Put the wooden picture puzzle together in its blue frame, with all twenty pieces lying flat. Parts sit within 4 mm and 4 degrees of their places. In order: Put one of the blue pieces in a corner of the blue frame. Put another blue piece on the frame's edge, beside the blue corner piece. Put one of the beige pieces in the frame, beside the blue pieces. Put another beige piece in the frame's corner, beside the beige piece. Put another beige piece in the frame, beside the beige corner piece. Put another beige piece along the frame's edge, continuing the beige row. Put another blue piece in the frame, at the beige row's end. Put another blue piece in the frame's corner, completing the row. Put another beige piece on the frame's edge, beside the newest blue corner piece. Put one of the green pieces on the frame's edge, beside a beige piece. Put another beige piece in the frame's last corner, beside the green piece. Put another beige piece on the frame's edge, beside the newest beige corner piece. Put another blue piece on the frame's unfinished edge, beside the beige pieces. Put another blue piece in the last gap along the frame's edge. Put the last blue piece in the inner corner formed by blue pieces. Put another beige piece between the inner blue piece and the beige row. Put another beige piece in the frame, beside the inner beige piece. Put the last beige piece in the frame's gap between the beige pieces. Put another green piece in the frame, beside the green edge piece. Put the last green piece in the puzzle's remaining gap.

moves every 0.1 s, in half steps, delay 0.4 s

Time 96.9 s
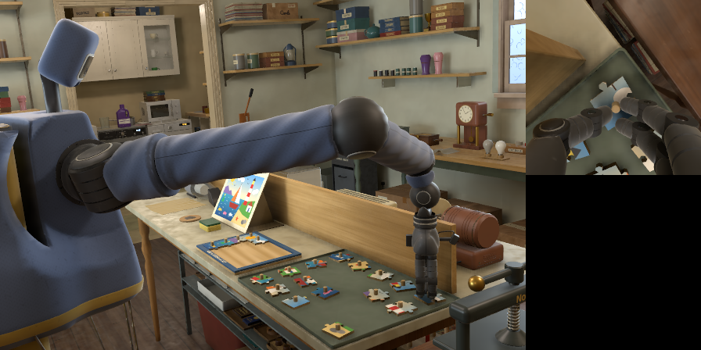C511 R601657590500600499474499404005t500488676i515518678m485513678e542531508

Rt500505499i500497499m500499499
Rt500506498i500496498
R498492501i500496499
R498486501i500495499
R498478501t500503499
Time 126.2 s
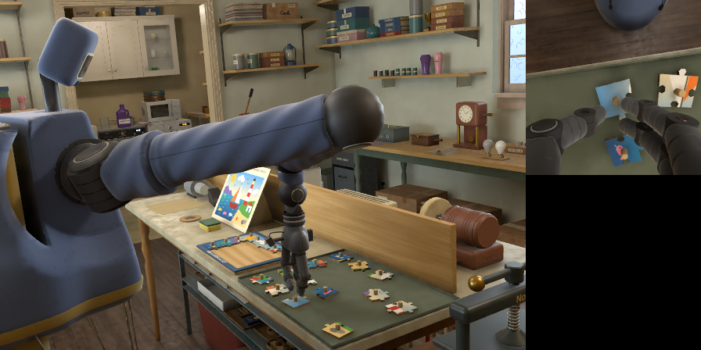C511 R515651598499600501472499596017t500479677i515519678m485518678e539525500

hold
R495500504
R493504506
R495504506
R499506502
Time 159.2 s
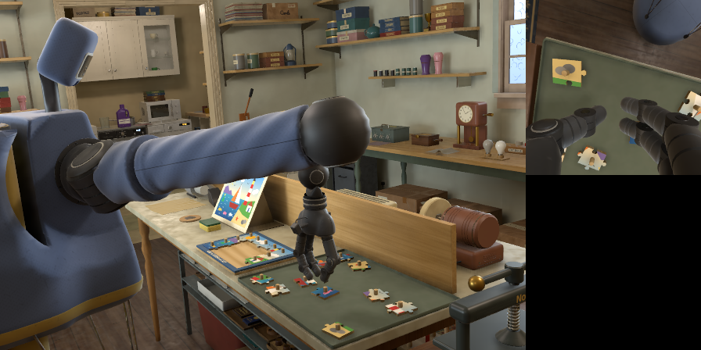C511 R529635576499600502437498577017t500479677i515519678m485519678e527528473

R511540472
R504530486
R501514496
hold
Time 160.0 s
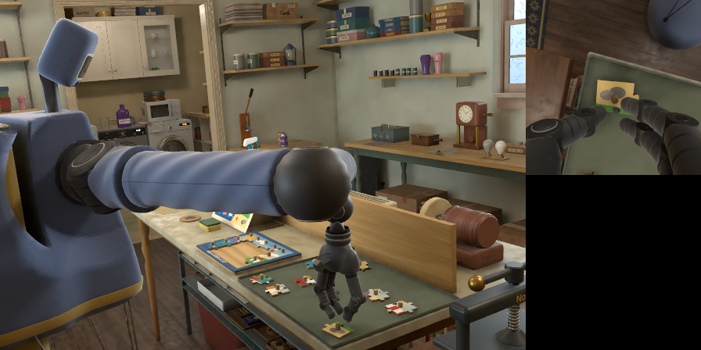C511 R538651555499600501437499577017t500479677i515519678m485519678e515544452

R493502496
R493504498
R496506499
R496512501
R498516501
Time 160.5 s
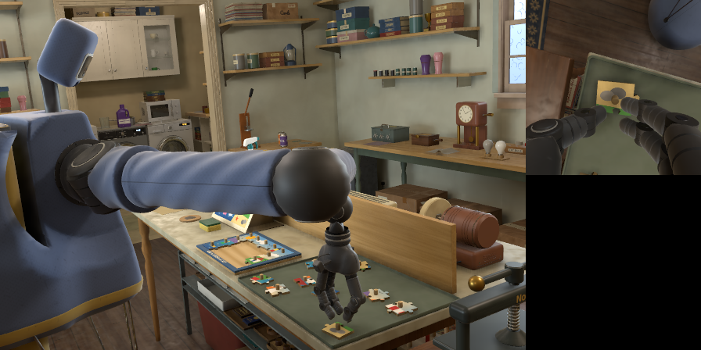C511 R538651554499600501436499577017t500479677i515519678m485519678e514544452

R498516501
R498512501e500498500
R496508501499500498500
R496504501t500505500i500495500m500496500
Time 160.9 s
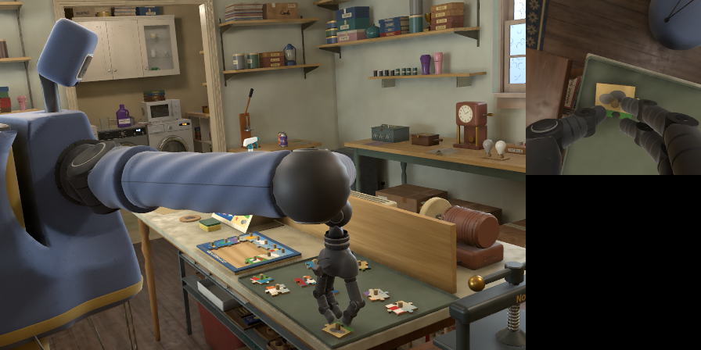C511 R537654554499600501436499577017t500479677i515519678m485519678e515545452

Rm500495500
Rt500505500i500494500
Rt500506500i500499500m500495500
Rt500506500m500495500
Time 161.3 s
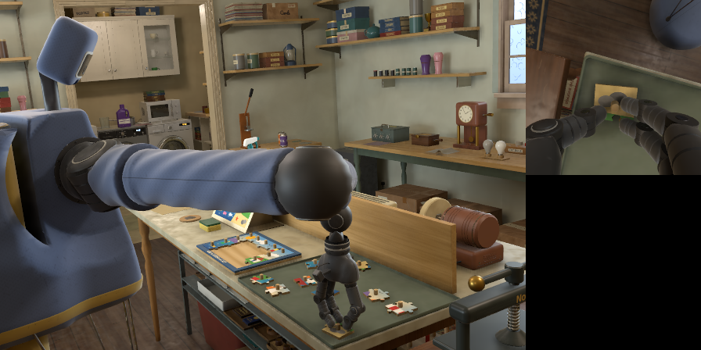C511 R537657554500600500436500577017t500480677i515519678m485519678e515544453

Rt500505500m500495500
Rt500501499m500495500
Rt500502499i500496499m500499500
Rt500505498i500494498m500499499
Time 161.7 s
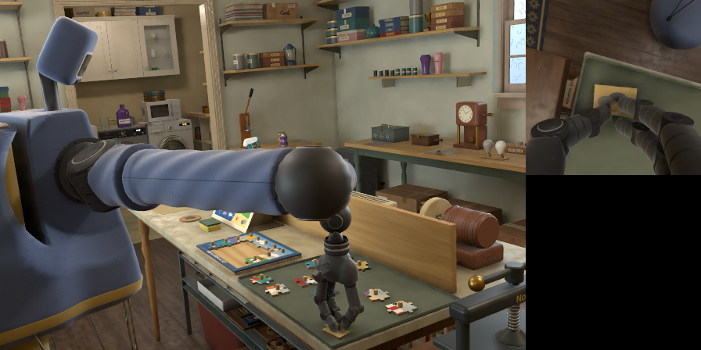C511 R537657554500600500436500577005t500486677i515515679m485513678e515544453

Rt500506498m500499499
hold
R498494499
R498488499
R496480501
R496474501
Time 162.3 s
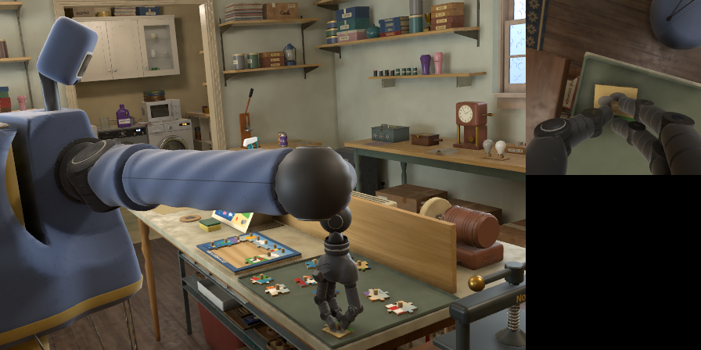C511 R537657554500600501436500577000t500489677i515515678m485508677e515544453

R498472501
R498474501
R498482501
R498488501
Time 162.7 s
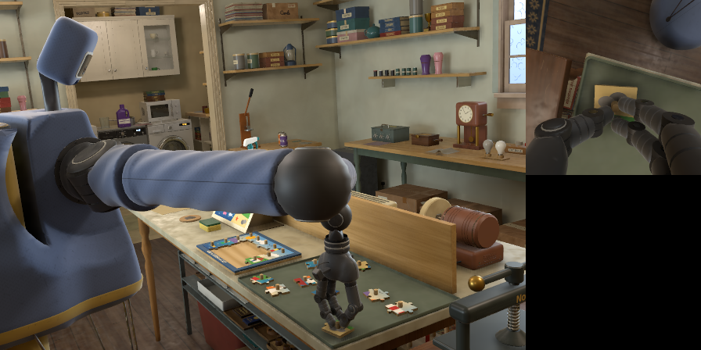C511 R537655554500600501436499577000t500489676i515515679m485508677e515544452

hold
R496496501
hold
hold
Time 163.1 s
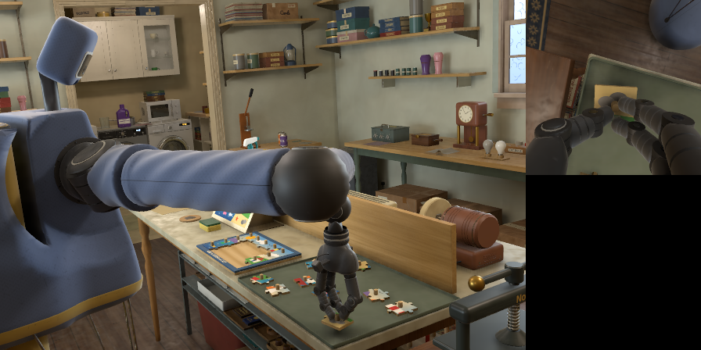C511 R537650554500600501436499577000t500489676i515515679m485508677e514544452

hold
hold
R498496499
R496496499
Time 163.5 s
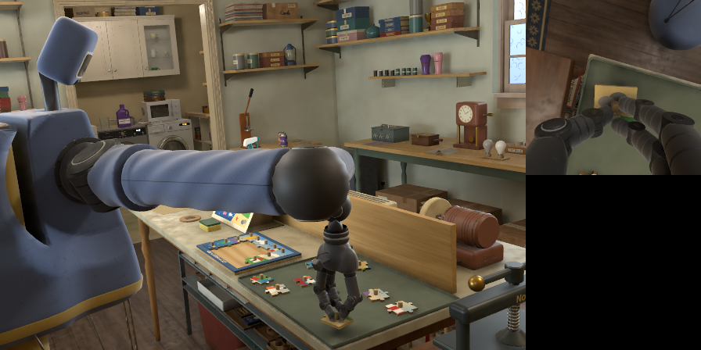C511 R537650554500600501436499577000t500489676i515515679m485508677e514544452

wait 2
Ri500494498
hold
R497486503
R495470510
R489454528
R480442554e526458540
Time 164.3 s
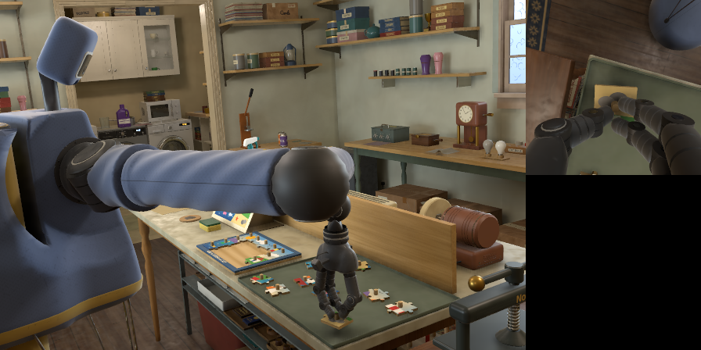C511 R537650554500600501436499577000t500489676i515515679m485508677e514544452

R473442581498502501500
R461444603498504501500
R452460614501506502500
R447478613501506502500e552444608
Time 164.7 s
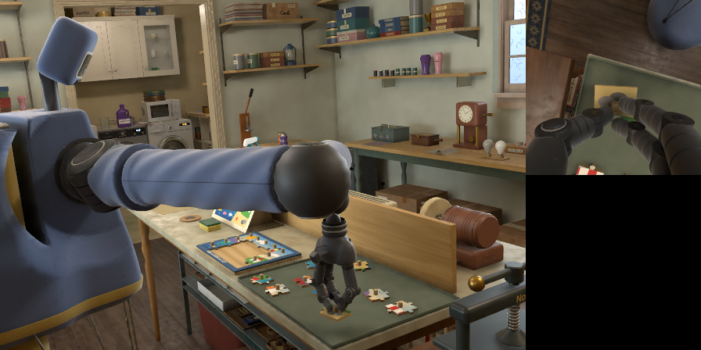C511 R536644557500600501436499577000t500489676i515515679m485508677e516542453

R445488612501506502500e549450613
R442494615502506501500e543460621
R438498616502506501500e538470624
R437498614502506501500e531472628
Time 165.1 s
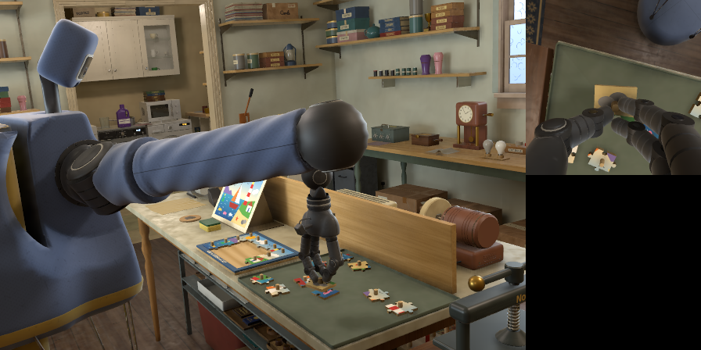C511 R529634578500600500438500579000t500489676i515515679m485508677e527527473

R437498612502508501500e525478628
R435498614502508501500e521486629
R435500613502506501500e514490627
R435500613502506501500e506492629
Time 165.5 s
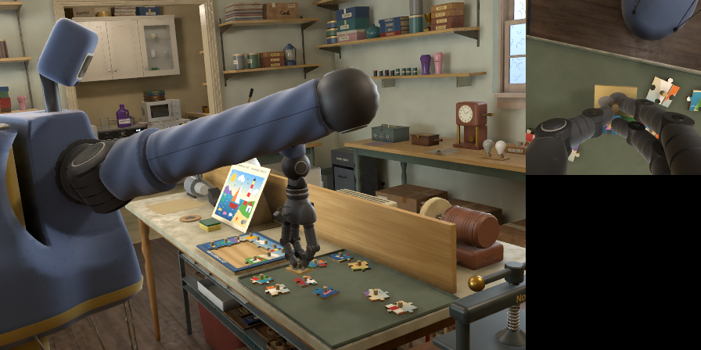C511 R517632603500600500442500581000t500489676i515515679m485508677e537516503

R434502611502506501500e499496627
R434506609502506501500e493504627
R432514609502506501500e489512628
R429522608502506501500e483520630
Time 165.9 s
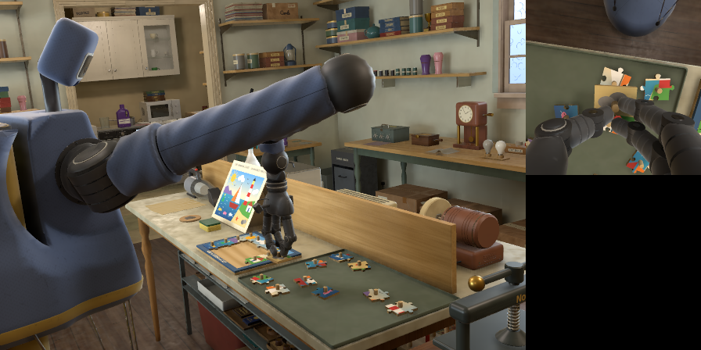C511 R504633628500600500446500584000t500489676i515515679m485508677e541510534

R433532599e482526618
R436540589502502499500e480532610
R448544571
R461546551
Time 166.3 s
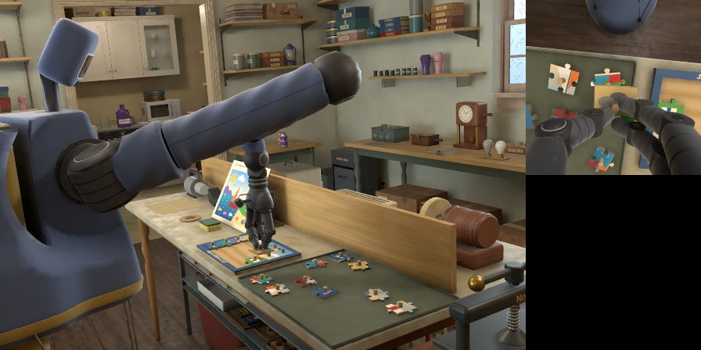C511 R490635652500600500450500587000t500489676i515515679m485508677e539509566

R473544531
R486534517
R493522506502500501500
hold
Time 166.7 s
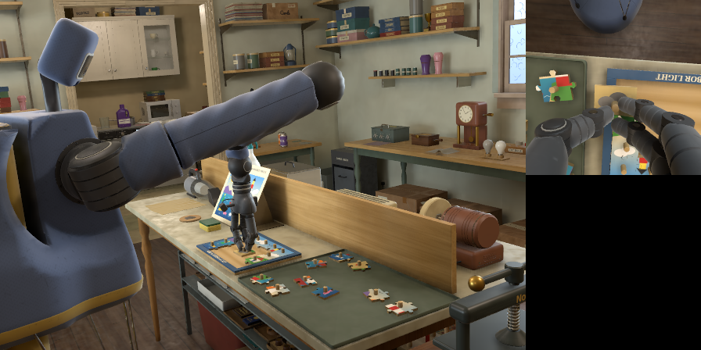C511 R477643672500600500452500588000t500489676i515515679m485508677e534514591

hold
hold
hold
hold
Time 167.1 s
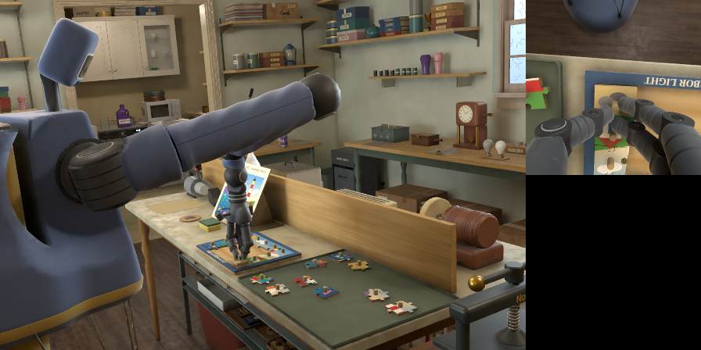C511 R473651677499600501452499588000t500489676i515515679m485508677e533521598

R500500500
hold
hold
hold
R496498501
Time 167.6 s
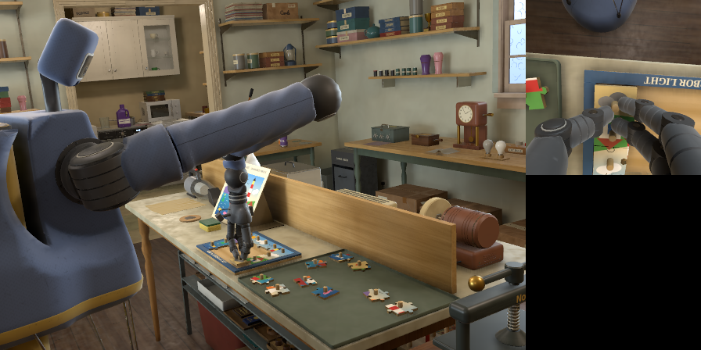C511 R473652677499600501452498588000t500489676i515515679m485508677e533521598

R496500501501502498500
R496502501t500503499i500493498
R496502499499502498500
R496502501
R496504501
R498504501
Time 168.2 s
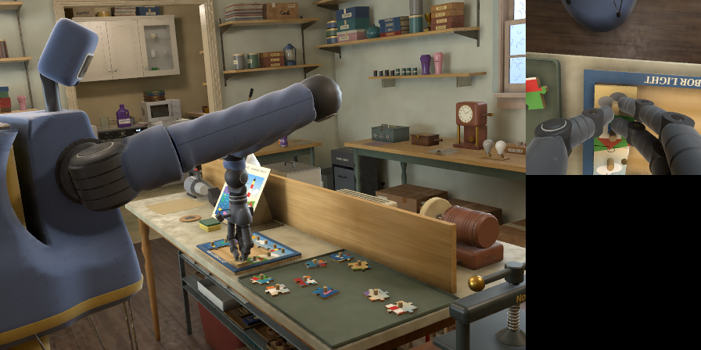C511 R473652677500600502453498588000t500489676i515515679m485508677e533522598

R498504501
R498504501e499502502
R498506501
hold
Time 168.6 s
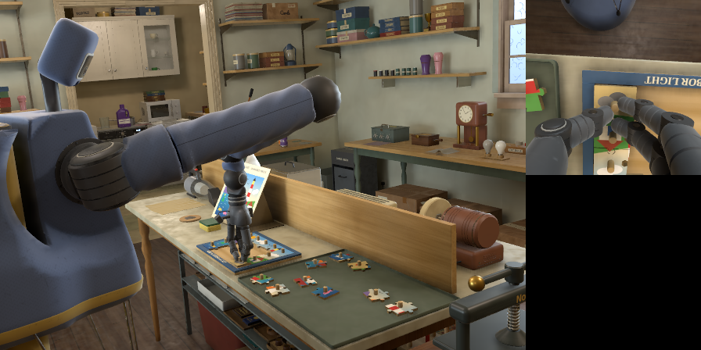C511 R473653677501600502454499589000t500489677i515515679m485508677e533522599

R498500499
hold
hold
hold
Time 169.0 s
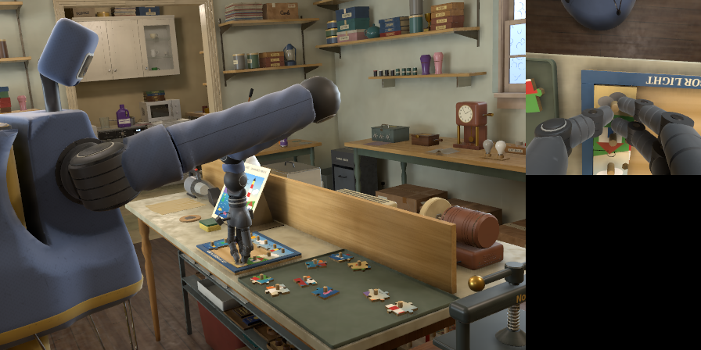C511 R473655677501600502454499589000t500489677i515515679m485508677e533523599

R496502501
R496504501t500503499i500495498
R498506501t500501500i500499500
Rt500499500i500501500m500501500
Rt500498500i500502500m500503500
R498504501t500496500i500504500m500504500
R498500499t500494500i500506500m500505500
R498492499t500490501i500508501m500508501
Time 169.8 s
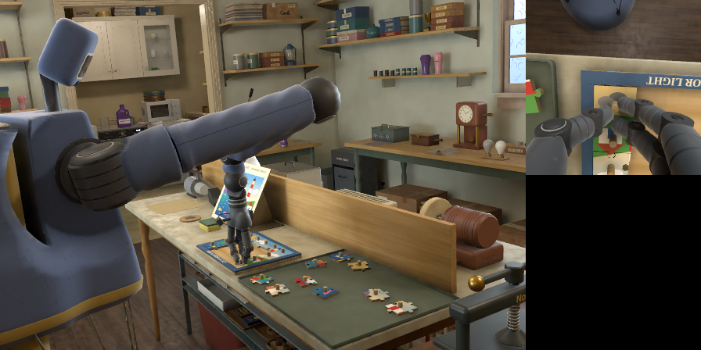C511 R473655677501600501454499589000t500489677i515515679m485508677e533523599

R500474500t500490501i500508501
R506454498t500495501i500501500m500505501
R531438493t500499500i500497500e507460458
R561430487500502500500t500502500e513454436
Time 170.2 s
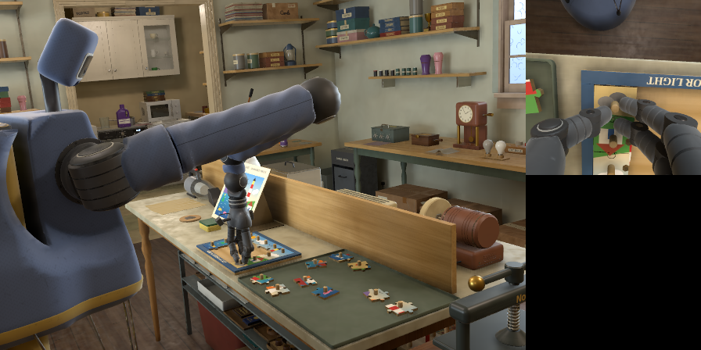C511 R473655677501600501454499589008t500485676i515518678m485512677e533523599

R590436480500504500500m500501500e518464420
R610448477498506501500e521476415
R620466476498506501500e520490419
R624478477500506500500e518496424
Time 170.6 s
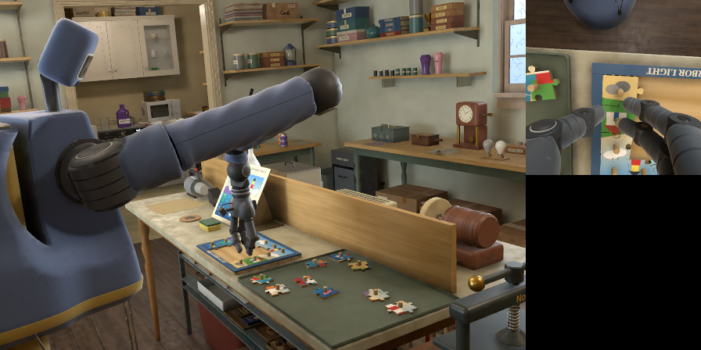C511 R479645676501600502454499589019t500478677i515521679m485518678e533517594

R622488475500508500500e514502433
R624490475499508498500e512504442
R624492475499506498500e511508451
R624498475499506498500e509510460
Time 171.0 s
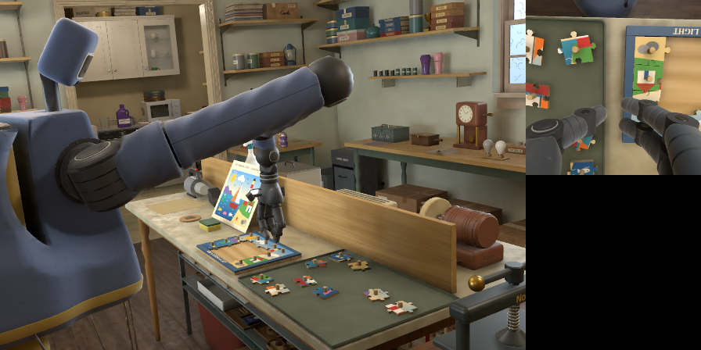C511 R504635670500600502458498591017t500480677i515519679m485519678e538511576

R626508474499508498500e509516466
R624516475499508498500e510522476
R612528478e509528489
R601540481499504498500e509532495
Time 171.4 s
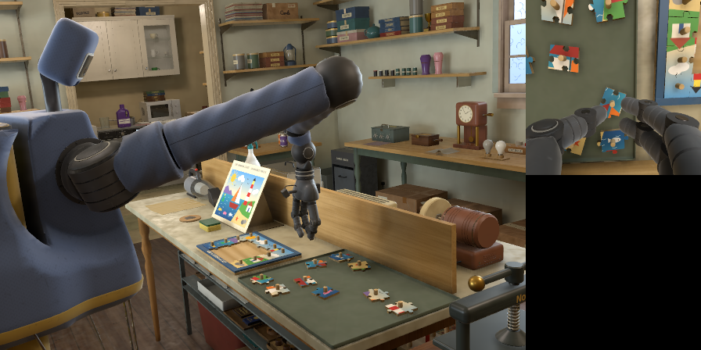C511 R532634664499600501462498593017t500480677i515519679m485519678e540511562

R575546487e508534506
R551548489
R524540495
R508530498
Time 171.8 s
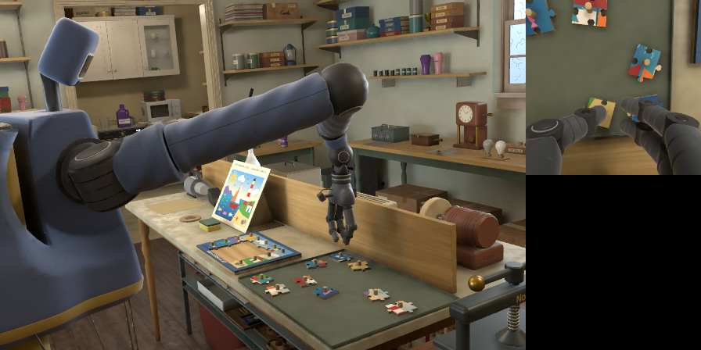C511 R559639658499600501466499594017t500480677i515519679m485519678e542515557

R500516500
hold
hold
hold
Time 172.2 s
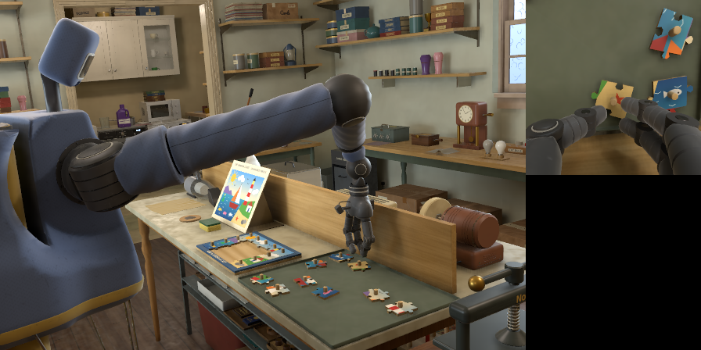C511 R569649656499600501467499595017t500480677i515519679m485519678e544521558

hold
R498504501
R499510498
R498516499
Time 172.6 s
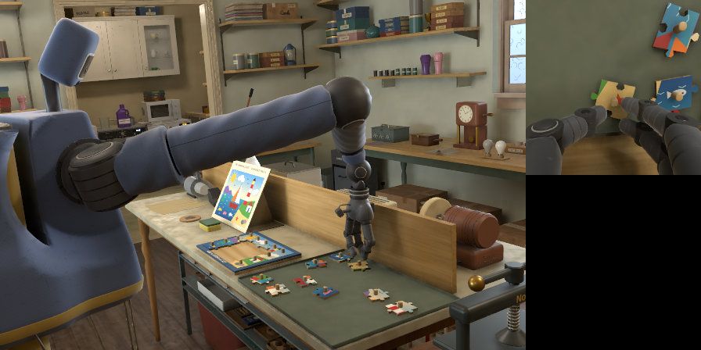C511 R569651656500600501467499595017t500480677i515519679m485519678e544523558

R498518501
R496516501
R496512499
R498508499
R498504501t500505500i500495500m500495500
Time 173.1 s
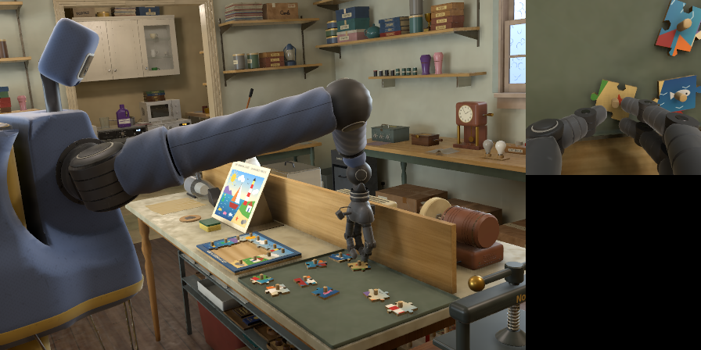C511 R569653656500600501467499595017t500480677i515519679m485519678e544524558

Rt500506500i500494500
Ri500494500m500495500
Rt500506500i500493500m500494500
Rt500506500i500499499m500494500
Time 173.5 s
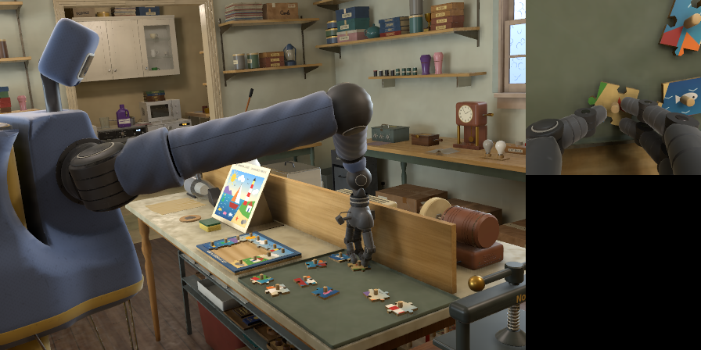C511 R569657656499600501467499595017t500480677i515519679m485519678e545526558

Rt500503500m500494500
Rt500502499i500495498m500499499
Rt500504497i500491497m500498498
hold
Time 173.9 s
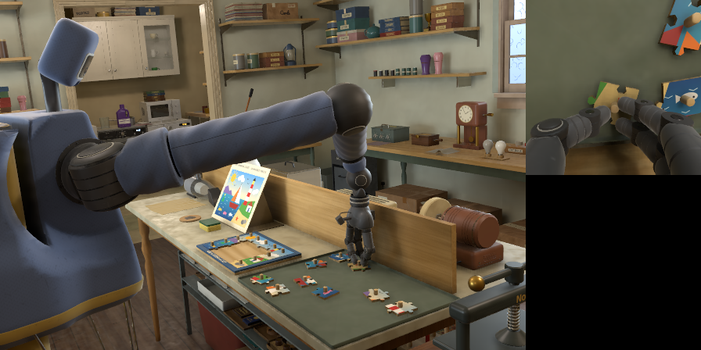C511 R569657656500600501467499595005t500486677i515514679m485513678e545526559

R498494499t500505498i500492498
R498488499i500493498
R498480499e498490501
R496474501
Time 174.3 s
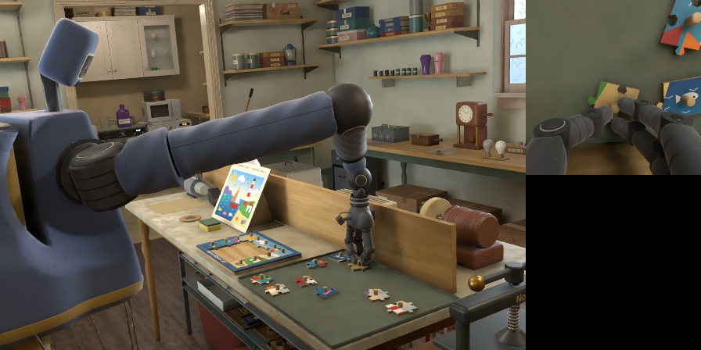C511 R569657656500600501467499595001t500488676i515514679m485508677e545526559

R496470501
R496474501
R498482501
R498488501
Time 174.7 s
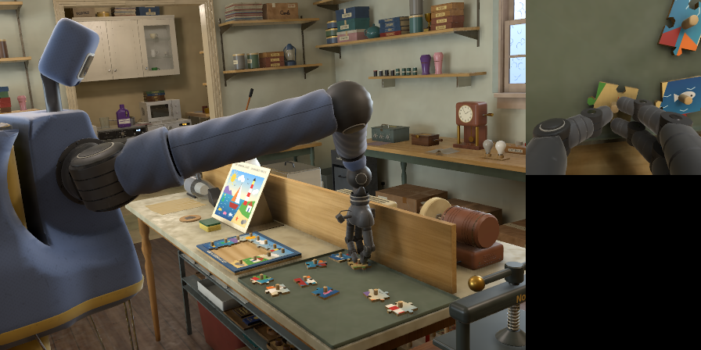C511 R569655656500600501467499595000t500488677i515514679m485507677e545525558

hold
hold
hold
hold
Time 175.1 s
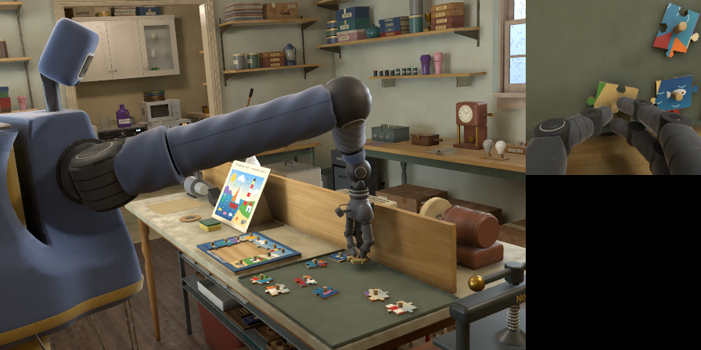C511 R569650656500600501467499595000t500488677i515514679m485507677e544522558

R498496499
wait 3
R490476503
R481456506502498499500
R454442513502486499500
R425438522500472500500e487458514
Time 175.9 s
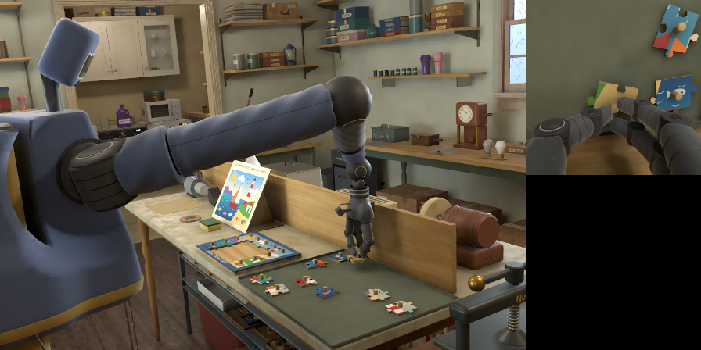C511 R569650656500600501467499595000t500488677i515514679m485507677e544522557

R400444535499454498500e484454525
R383458540500442500500e484462538
R377474542499434502500
R381486541499430502500
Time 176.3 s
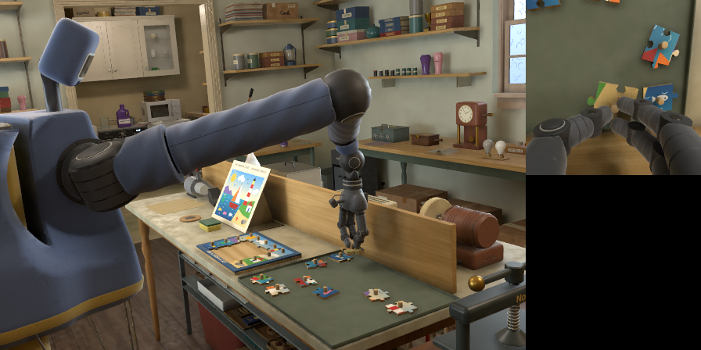C511 R562641658500600502460498592000t500488677i515514679m485507677e543518556

R380494539501426502500e483480555
R382496538501426502500e481478557
R385496535501428502500e480482560
R385498535501428502500e477484565
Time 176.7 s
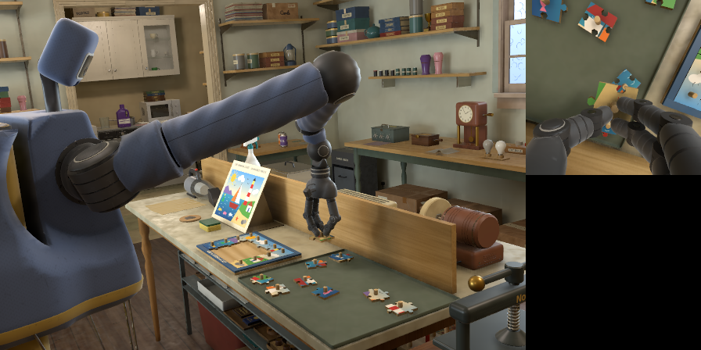C511 R538633667499600502424499566000t500488677i515514679m485507677e539508563

R381502536501428502500e472486570
R378506537501428502500e470492577
R374514539501430502500e466496585
R376524538501438502500e463502590
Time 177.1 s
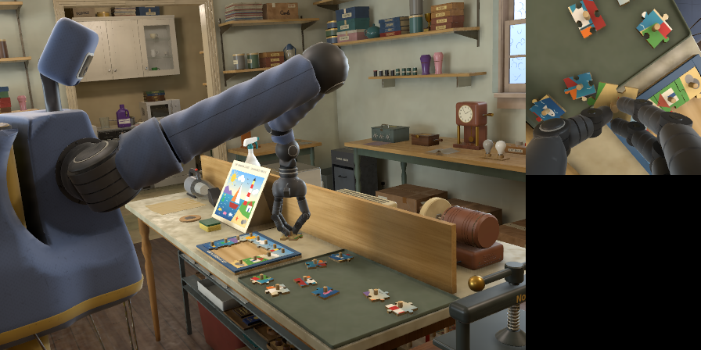C511 R512633675498600501401498515000t500488677i515514679m485507677e535503576

R385534533501448502500
R398542529501462502500
R423548522501480502500
R444550516
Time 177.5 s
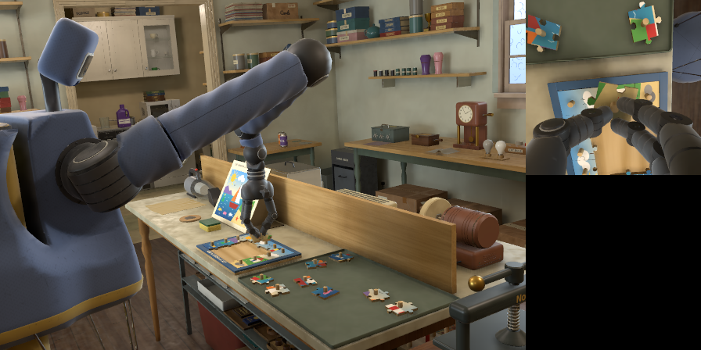C511 R486635684498600500408498462000t500488677i515514679m485507677e527499593

R469540509e492532531
R485530504501500502500
R494514502
hold
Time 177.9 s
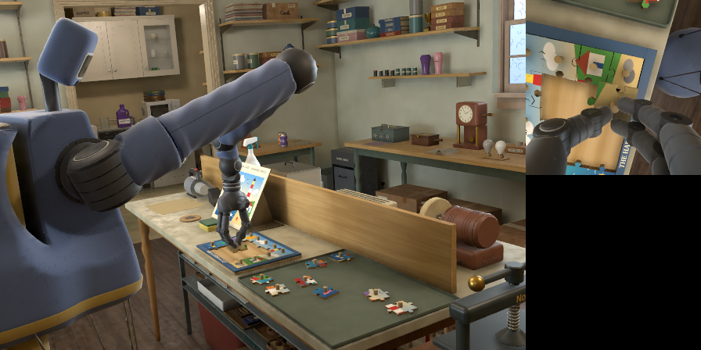C511 R466646690497600499420497441000t500488677i515514679m485507677e520504611

hold
hold
R496498501
hold
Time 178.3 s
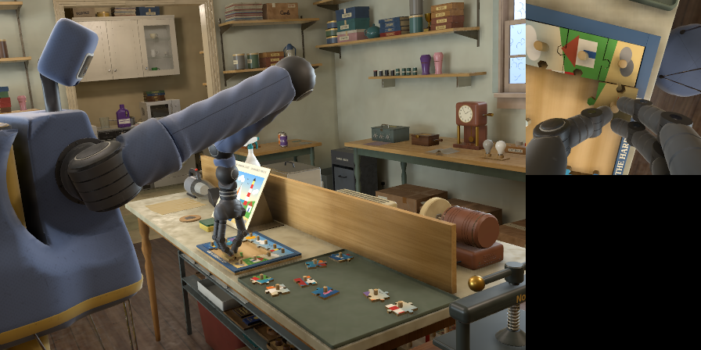C511 R463651691496600499420496441000t500488677i515514679m485507677e519508616

R496500501
hold
hold
R498498501
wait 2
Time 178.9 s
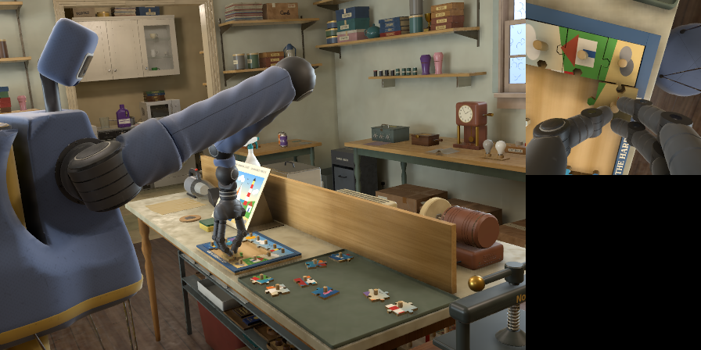C511 R463652691496600499420496441000t500488677i515514679m485507677e519509616

R499498502501500498500
R501498504501500496500
R501500502
hold
R498502499
R498502499
R498504501
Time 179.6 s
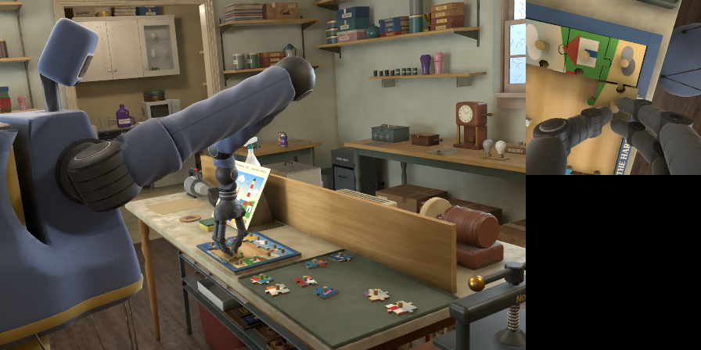C511 R463652692498600500420498441000t500488677i515514679m485507677e519508617

R498504501
R498504501
R498504501
R496504501
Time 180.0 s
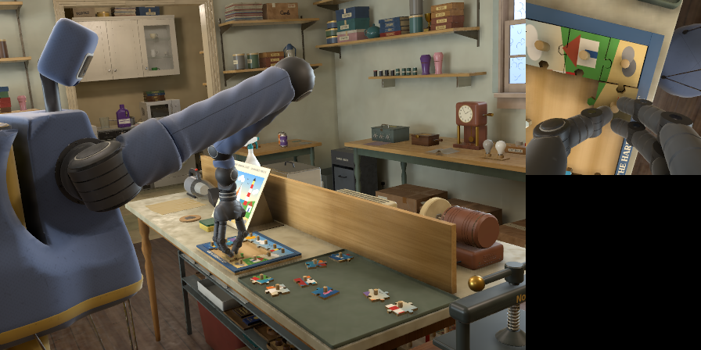C511 R463652692498600499420498441000t500488677i515514679m485507677e519509617

R496504501
R498502501
hold
hold
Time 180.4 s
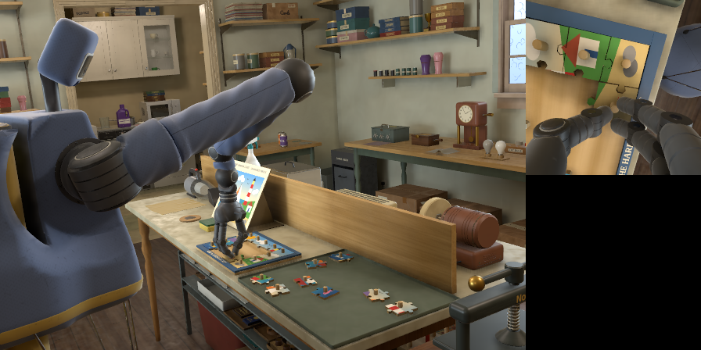C511 R463654692498600499420498441000t500488677i515514679m485507677e519510618

hold
R496498499
hold
R496500499502500501500
R498504499t500503499i500495498
R498506499500500500500t500501500i500498500
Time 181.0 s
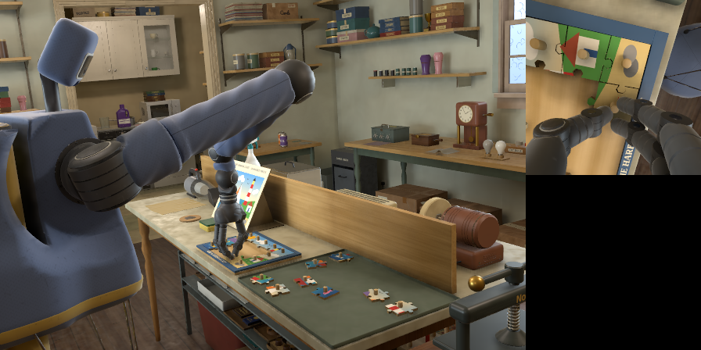C511 R463655692498600499420498441000t500488677i515514679m485507677e519511618

Rt500499500i500501500m500501500
Rt500498500i500503500m500503500
R498504499t500496500i500504500m500504500
R498498499t500494500i500505500m500505500
